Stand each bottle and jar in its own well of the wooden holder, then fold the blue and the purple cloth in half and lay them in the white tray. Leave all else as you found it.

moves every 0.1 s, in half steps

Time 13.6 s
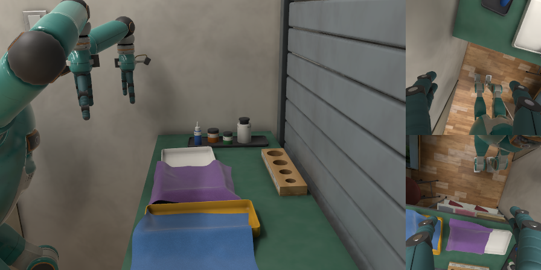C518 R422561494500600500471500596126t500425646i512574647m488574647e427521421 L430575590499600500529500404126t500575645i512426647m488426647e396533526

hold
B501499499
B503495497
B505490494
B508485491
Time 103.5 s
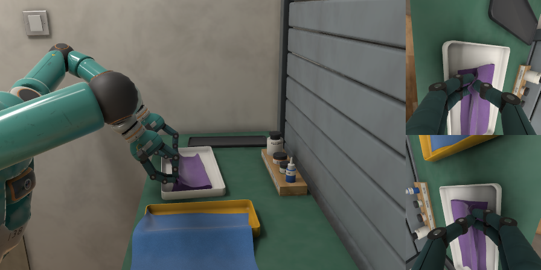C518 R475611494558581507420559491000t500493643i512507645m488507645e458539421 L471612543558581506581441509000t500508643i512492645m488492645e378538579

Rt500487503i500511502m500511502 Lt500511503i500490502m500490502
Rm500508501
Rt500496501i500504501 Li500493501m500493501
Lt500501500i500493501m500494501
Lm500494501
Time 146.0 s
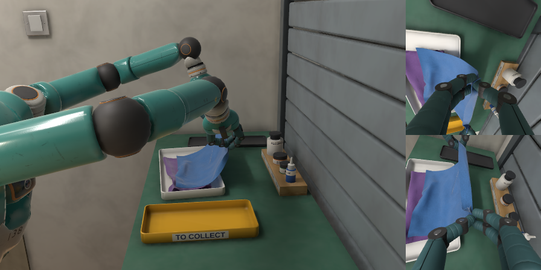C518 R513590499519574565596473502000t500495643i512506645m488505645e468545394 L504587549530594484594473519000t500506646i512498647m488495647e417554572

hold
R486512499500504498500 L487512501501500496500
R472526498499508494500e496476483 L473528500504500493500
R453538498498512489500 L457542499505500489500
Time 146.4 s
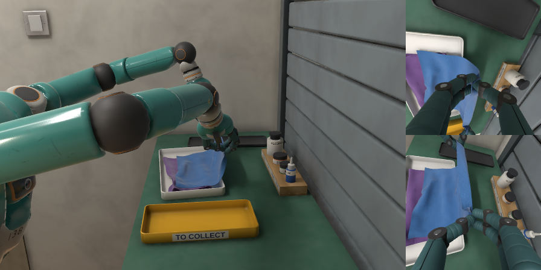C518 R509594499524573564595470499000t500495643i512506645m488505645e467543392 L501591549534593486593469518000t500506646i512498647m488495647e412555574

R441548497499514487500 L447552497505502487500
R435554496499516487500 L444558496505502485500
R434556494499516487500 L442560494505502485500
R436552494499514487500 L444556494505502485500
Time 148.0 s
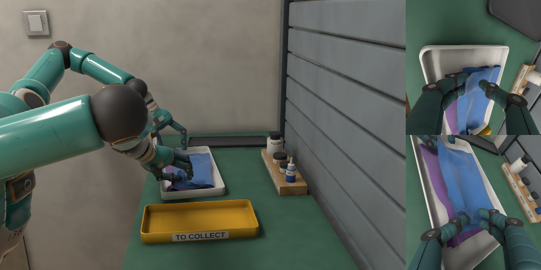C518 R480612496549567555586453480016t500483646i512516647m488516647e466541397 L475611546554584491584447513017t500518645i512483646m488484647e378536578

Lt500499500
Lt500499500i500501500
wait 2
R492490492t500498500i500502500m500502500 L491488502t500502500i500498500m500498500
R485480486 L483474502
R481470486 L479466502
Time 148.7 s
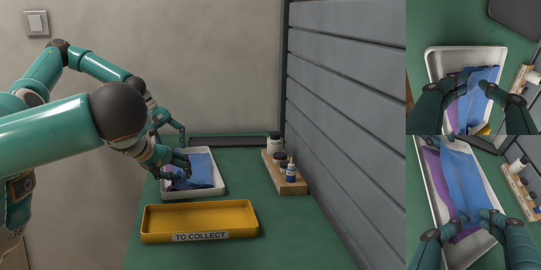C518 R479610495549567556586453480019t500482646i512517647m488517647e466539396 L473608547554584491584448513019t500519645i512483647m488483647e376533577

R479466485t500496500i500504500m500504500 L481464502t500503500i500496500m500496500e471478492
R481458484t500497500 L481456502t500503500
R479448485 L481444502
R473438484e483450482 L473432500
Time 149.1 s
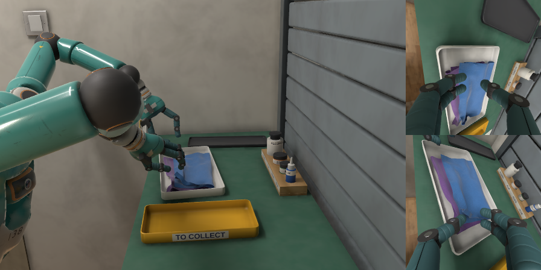C518 R474601492549567555586453480025t500478646i512520647m488520647e464533392 L469599547554584491584447513025t500522645i512479647m488479647e369528574

R465430484e477440485 L467420499
R458428487e474442486 L457420499
R455430488e474448488 L451424500e436486476
R459438491e475454493 L453434500e441506487
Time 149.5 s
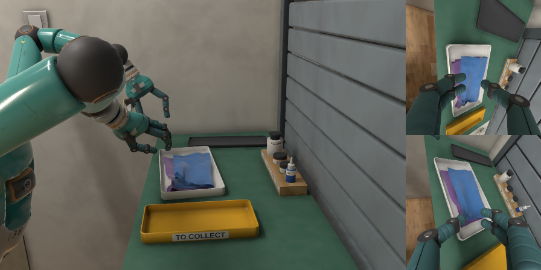C518 R466586488549567555586453480026t500478646i512521647m488521647e459521389 L460582547554584492584447513026t500522645i512479647m488479647e357522569

R462448494e485472495 L461446500e455522500
R470460496e497494495 L471460500e470526506
R478472497e499500496 L480472500e482524506
R490486498 L490488500e493514505
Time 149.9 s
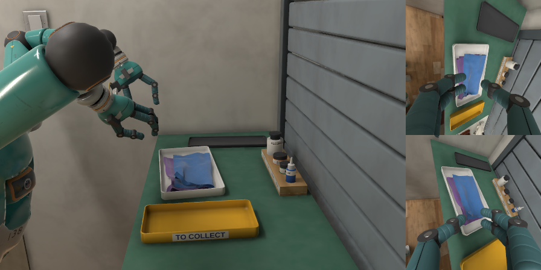C518 R459577487549567555586453480026t500478646i512521647m488521647e457517388 L454573547554584492584447513026t500522645i512479647m488479647e349527569

hold
hold
hold
hold
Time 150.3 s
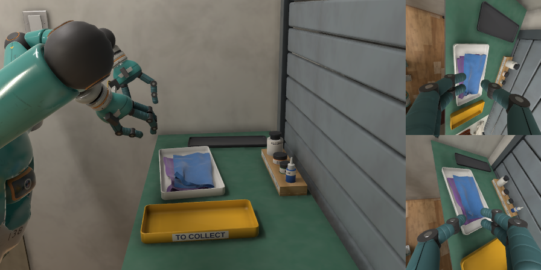C518 R459576487549567555586453480026t500478646i512521647m488521647e457517388 L453572547554584492584448512026t500522645i512479647m488479647e349528570

hold
R502504502498496500500t500501500i500499500m500499500
R505506503494490499500
R509510504490482500500
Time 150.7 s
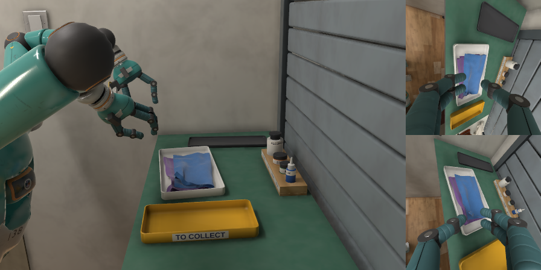C518 R460577488547568556587452485025t500479646i512520647m488520647e458517387 L453572547554584492584447512026t500522645i512479647m488479647e349528570

R513512505486478499500
R517516508482472498500
R518518510480468500500
R518520510480468500500
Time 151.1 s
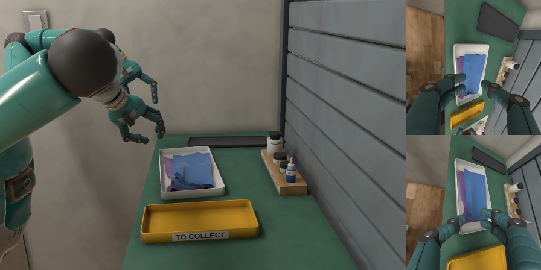C518 R463581490536576555587452510024t500479646i512520647m488520647e459519386 L453572547554584492584447512026t500522645i512479647m488479647e349527570

R518520510480468500500
R516520510480466500500e504508509
R516520510480466500500
R518520510480466498500
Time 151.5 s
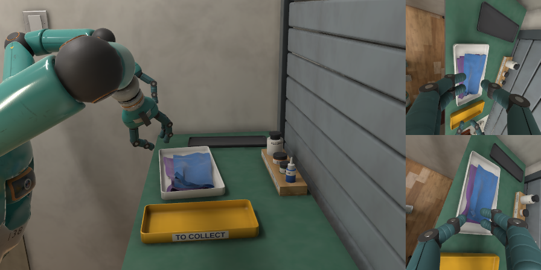C518 R466585492523583550581455538024t500479646i512520647m488520647e460522388 L453572547554584492584448512026t500522645i512479647m488479647e349528570

R518520510480466498500
R518518510480466500500
R518520510480466500500
R516520510480466498500
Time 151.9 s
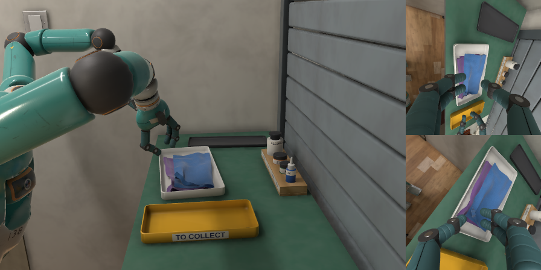C518 R470590493512590542568462563024t500479646i512520647m488520647e462527393 L453572547554584492584447512026t500522645i512479647m488479647e349528570

R516520512480466498500
R518520512480468500500
R518520510480468500500
R518518510480466498500
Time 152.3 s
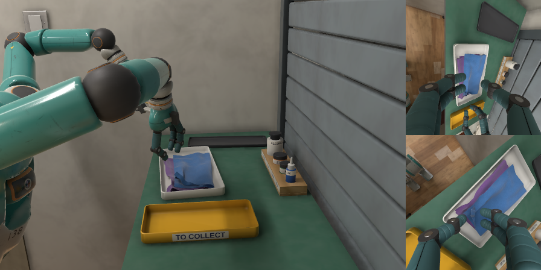C518 R474594496504595530550472582024t500479646i512520647m488520647e463533402 L453572547554584492584448512026t500522645i512479647m488479647e349528570

R518520512480466498500
R516520512480468498500
R516518512482470498500e485512552
R512516509484474499500
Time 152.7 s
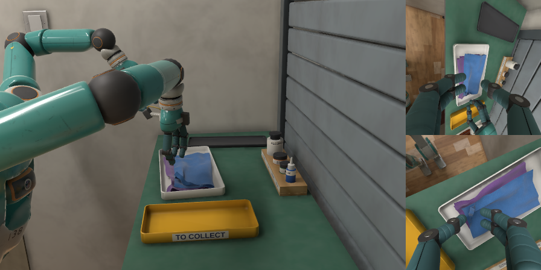C518 R477598498499599516529485595024t500479646i512520647m488520647e461537414 L453572547554584492584448512026t500522645i512479647m488479647e349528570

R511512506488480499500 L500498500
R507508504492486498500
R505506503494490499500
hold
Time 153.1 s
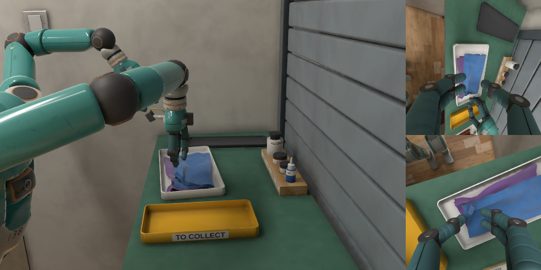C518 R479600498498599510519490598024t500479646i512520647m488520647e459539420 L453572547554584492584447512026t500522645i512479647m488479647e349528570

hold
hold
R502520502
R503538505
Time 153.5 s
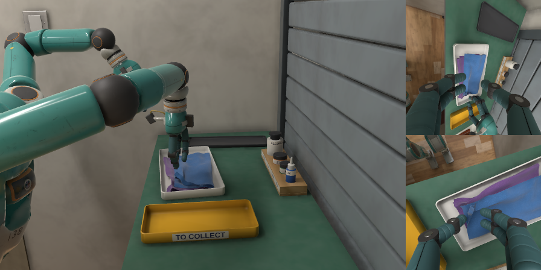C518 R479603499499599510519490598024t500479646i512520647m488520647e459540420 L453572547554584492584447512026t500522645i512479647m488479647e349528570

R503544505
R502540502
R500534502
R500526500
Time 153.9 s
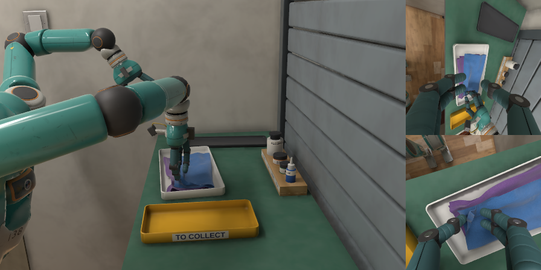C518 R479611499499599510519490598024t500479646i512520647m488520647e460545421 L453572547554584492584447512026t500522645i512479647m488479647e349528570

R500514500
hold
hold
R500500500t500505500i500496500m500496500
Ri500495500m500495500
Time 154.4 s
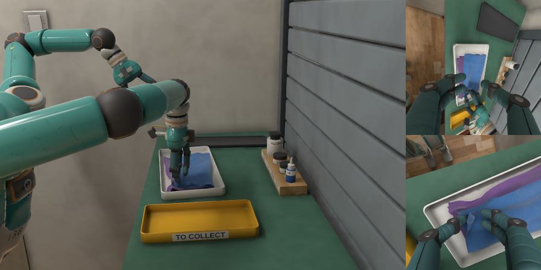C518 R479612499499599510519490598023t500480646i512520647m488520647e460546421 L453572547554584492584447512026t500522645i512479647m488479647e349528570

Rt500505500i500495500m500495500
Rt500505500i500495500m500495500
Rt500505500i500495500m500495500
Rt500505500i500495500m500495500
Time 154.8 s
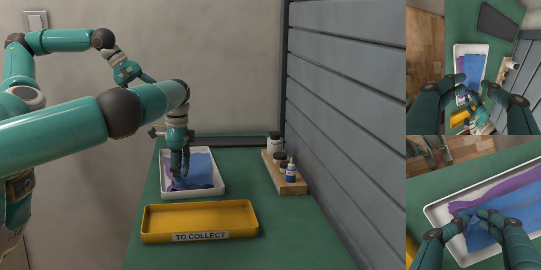C518 R479612499499599510519490598010t500486646i512514647m488514647e460546421 L453572547554584492584447512026t500522645i512479647m488479647e349528570

Rt500505500i500495500m500495500
Rt500505500i500495500m500495500
Rt500505500i500495500m500495500
Rt500505500i500495500m500495500
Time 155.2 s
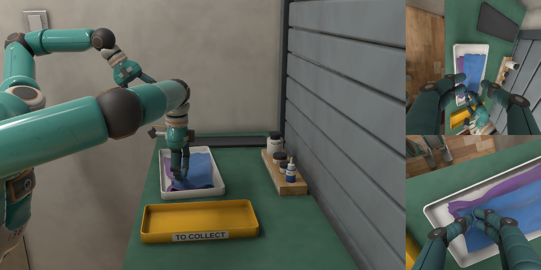C518 R479612499499599510519490598000t500492646i512508647m488508647e460546421 L453572547554584492584447512026t500522645i512479647m488479647e349528570

Rt500506500i500495500m500494500
Rt500506499i500494499m500493499
Rt500502499i500493499m500492499
Rt500507497i500494498m500493497
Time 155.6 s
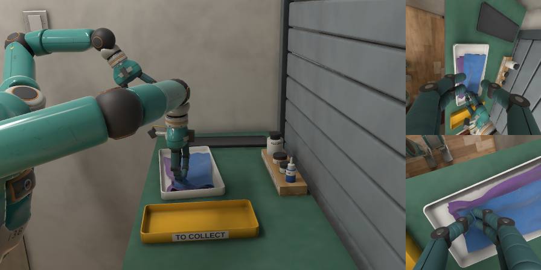C518 R479612499499599510519490598000t500492647i512506648m488506649e460546421 L453572547554584492584447512026t500522645i512479647m488479647e349528570

Rt500511495i500492496m500491496
Rt500515494i500491496m500490495
Ri500491495
Ri500491496
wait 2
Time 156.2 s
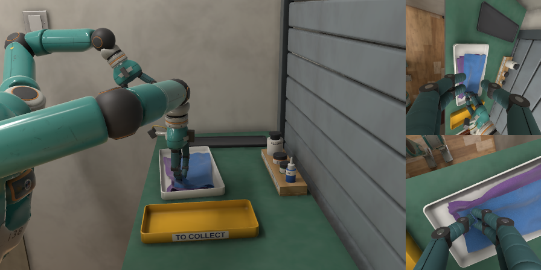C518 R479612499499599510519490598000t500495647i512505647m488506648e460546421 L453572547554584492584447512026t500522645i512479647m488479647e349528570

R501500496506498499500
R500502490512496501500e516494463
R499502484520494500500e524494444
R498502481524490501500
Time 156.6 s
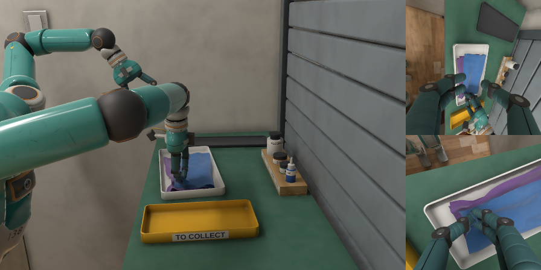C518 R479612497498598521516480597000t500495647i512505647m488506648e463545414 L453572547554584492584447512026t500522645i512479647m488479647e349528570

R499506477528488502500
R499506477531488501500
R498506479529490500500
R498504481524490501500
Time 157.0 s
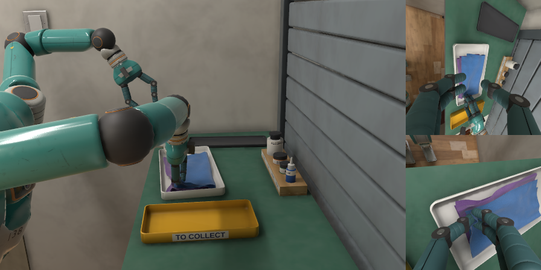C518 R478613493495591541508460591000t500495647i512505647m488506648e468550397 L453572547554584491584447512026t500522645i512479647m488479647e349528570

R499504485518492500500
R500504490514496501500
R499502496
hold
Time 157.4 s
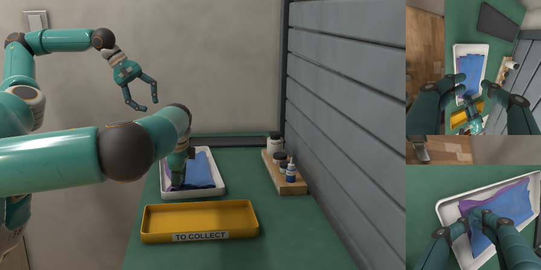C518 R478613491494587548506452588000t500495647i512505647m488506648e469553390 L453572547554584492584447512026t500522645i512479647m488479647e349528570

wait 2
Rt500509495i500493496m500492496
Rt500501497i500500498m500500498
Rt500492499i500508499m500508499
Rt500488499i500511500m500510499
Rt500488500i500512500m500511500
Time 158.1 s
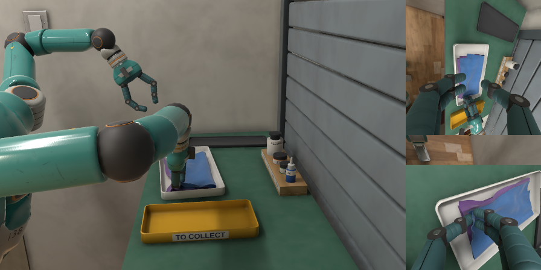C518 R478613491493588548506452588004t500489645i512510646m488510646e469553390 L453572547554584492584447512026t500522645i512479647m488479647e349528570

Rt500493500i500507500m500506500
Ri500502500
hold
R501494496i500500501m500501500
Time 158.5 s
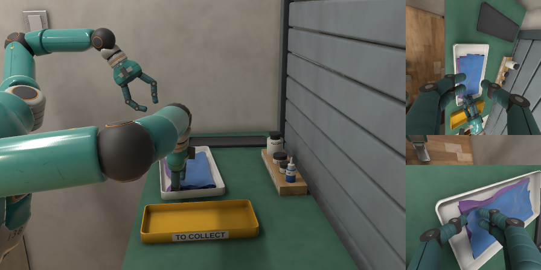C518 R478613491493588548506452588017t500482645i512516646m488516646e469553390 L453572547554584492584448512026t500522645i512479647m488479647e349528570

R502480490i500501500
R501466486
R501460484e498474483
R501450484t500496500i500504500m500504500e496466483
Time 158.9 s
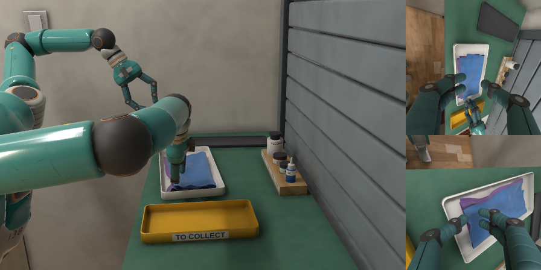C518 R478606488494588548506452588018t500482645i512517646m488517646e469550387 L453572547554584492584448512026t500522645i512479647m488479647e349528570

R500438482
R490424481500498500500
R476420480
R465422484t500499500
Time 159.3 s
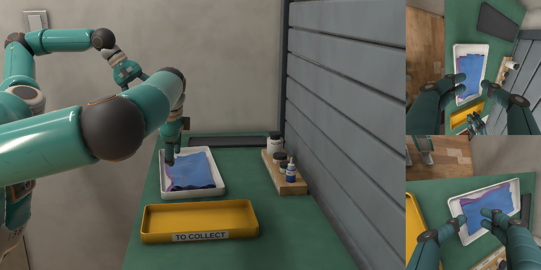C518 R475590484493587548505452588025t500478645i512521647m488521647e467542383 L453572547554584492584447512026t500522645i512479647m488479647e349528570

R459434489e487454485
R465450492
R473464494
R484480497
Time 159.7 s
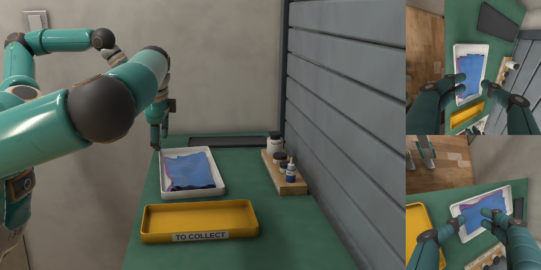C518 R468580483493588548505452588026t500478645i512521647m488521647e465534380 L453572547554584492584447512026t500522645i512479647m488479647e349528570

R492492498
R498498500
hold
hold
L504504501497496503500t500499500i500501500m500502500
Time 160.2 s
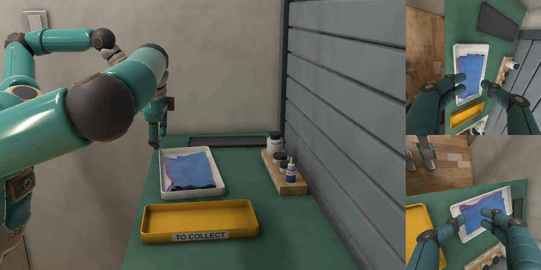C518 R468580483493588548505453588026t500478645i512521647m488521647e465534380 L453572547554584492584448512026t500522645i512479647m488479647e349528570

L512508501494490507500t500494498i500505498m500505498
L520512502492486510500t500498500i500501500m500502500
L526516504489480512500t500493498i500505499m500505499
L532520505486476515500t500499501i500501501m500501501
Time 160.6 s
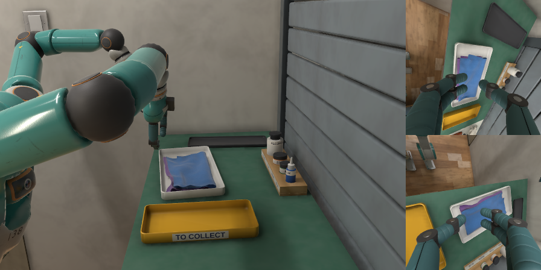C518 R468580483493588548505453588026t500478645i512521647m488521647e465534380 L458575548547588492586456527018t500517644i512482646m488483646e356528572

L536522504484474519500t500497500i500502500m500502500
L536524504484472519500t500493498i500506498m500506498
L536524504484472519500t500501500i500500501m500499500
L536524506484472519500t500503501i500499501m500499501
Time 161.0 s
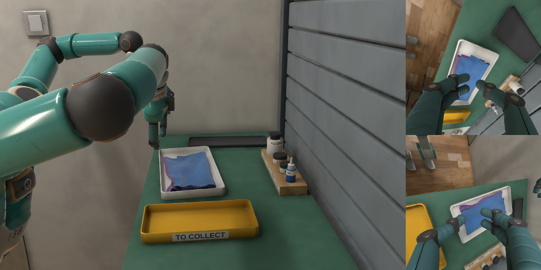C518 R468580483493588548505453588026t500478645i512521647m488521647e465534380 L465580549536593489583474548012t500514644i512485646m488485646e371532577

L538524506484472519500m500497501
L538526504484472519500
L538526504484472519500
L536524506484472519500
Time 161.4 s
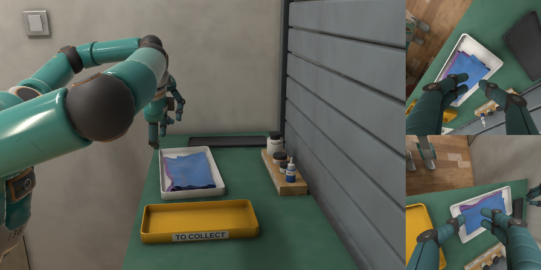C518 R468580483493588548505453588026t500478645i512521647m488521647e465534380 L473586550525595483574493567018t500518645i512483647m488483646e385540579

L536524506484472519500
L536524506484472519500
L536526506484472519500
L536526506484472519500
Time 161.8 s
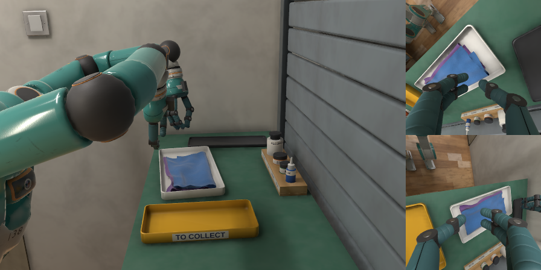C518 R468580483493588548505453588026t500478645i512521647m488521647e465534380 L480591551515596475558512581018t500518645i512483647m488483646e398548579

L536524504484472519500
L534524503486472519500
L532528505486472519500
L527532506484472519500
